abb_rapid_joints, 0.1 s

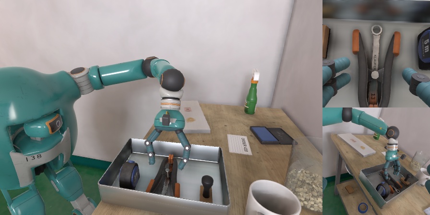R joints 68 60 27 141 109 -80 92, 324 -122 325, 37 88 -29, 90 -26 35, 126, tips 0 -75 146, 12 74 147, -12 74 147. L joints 106 69 -74 92 -71 64 -114, 588 141 68, 18 -43 -88, -93 -37 -1, 68, tips 0 43 146, 12 -42 147, -12 -42 147. Torso joints 417. Camera 812 -192 400, -54 75 -38, 82 57 -3
T_ROB_R: MoveAbsJ [67.5,60.3,26.8,140.9,109.0,-79.9,92.2], vmax, fine, tool0;
T_ROB_R: g_MoveTo 126.1;
T_ROB_R: Set_thumb [0.0,-74.9,145.6];
T_ROB_R: Set_index [11.5,73.6,146.7];
T_ROB_R: Set_middle [-11.5,73.6,146.7];
T_ROB_L: MoveAbsJ [106.2,68.9,-74.2,91.8,-71.2,64.3,-113.9], vmax, fine, tool0;
T_ROB_L: g_MoveTo 67.9;
T_ROB_L: Set_thumb [0.0,43.1,145.7];
T_ROB_L: Set_index [11.5,-41.9,146.9];
T_ROB_L: Set_middle [-11.5,-41.9,146.9];
Set_torso [417.1];

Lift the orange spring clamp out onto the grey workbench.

T_ROB_R: MoveAbsJ [67.7,60.4,26.8,140.9,109.0,-79.8,92.3], vmax, fine, tool0;
T_ROB_L: MoveAbsJ [104.2,68.5,-75.3,92.0,-72.4,61.7,-114.5], vmax, fine, tool0;
T_ROB_L: g_MoveTo 68.3;
T_ROB_L: Set_thumb [0.0,43.1,145.9];
T_ROB_L: Set_index [11.5,-42.2,146.9];
T_ROB_L: Set_middle [-11.5,-42.2,146.9];
